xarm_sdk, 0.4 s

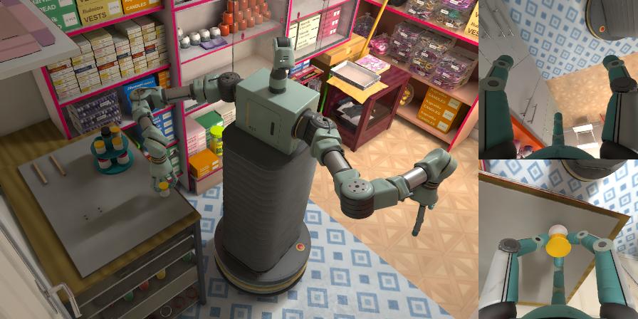R 437 -232 88, 0 0 -100, 44 90 0, 33, tips 0 -24 145, 22 11 145, -21 14 145. L 50 607 244, 0 0 -100, 0 -100 0, 142, tips 0 82 147, 71 -41 147, -71 -41 147. Base. Camera 1055 648 1270, -56 -44 -70, -64 77 3
right.set_servo_cartesian([436.9, -231.7, 87.6, 179.8, 0.0, 153.9])
right.set_gripper_position(197)
right.move_thumb(0.0, -23.9, 144.7)
right.move_index(21.6, 10.9, 145.2)
right.move_middle(-21.3, 13.7, 145.3)
left.set_servo_cartesian([50.5, 607.4, 244.1, 179.9, 0.2, 0.0])
left.set_gripper_position(850)
left.move_thumb(0.0, 82.0, 146.6)
left.move_index(71.1, -41.0, 146.5)
left.move_middle(-71.1, -41.0, 146.5)
base.move(0.0, 0.0, 0.0)

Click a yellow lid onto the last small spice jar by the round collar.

right.set_servo_cartesian([441.5, -326.8, 158.5, 179.8, 0.4, 164.0])
right.set_gripper_position(108)
right.move_thumb(0.0, 4.2, 129.7)
right.move_index(-14.4, -8.1, 119.2)
right.move_middle(12.9, -7.2, 121.3)
left.set_servo_cartesian([48.2, 607.5, 244.0, 179.9, 0.1, 0.0])
base.move(-0.2, -0.1, 0.0)
